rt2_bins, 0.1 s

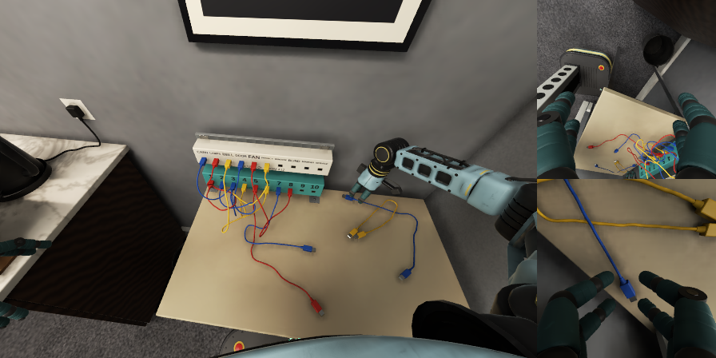R 493 -417 837, 4 3 -100, -54 84 1, 27, tips 19 -21 131, 19 22 131, -19 22 131, -19 -21 131. L 303 439 1021, 5 -26 -96, 99 16 1, 112, tips 19 66 131, 19 -66 131, -19 -66 131, -19 66 131. Base. Camera 128 -13 1446, 63 -11 -77, -17 -99 0

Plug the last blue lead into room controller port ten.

0 128 128 128 128 128 128 194 128 128 128 128 128 128 128 128 128 128 128 128 128 128 128 128 128 128 0 128 128 128 128 128 128 128 128 128 128 128 128 128 128 128
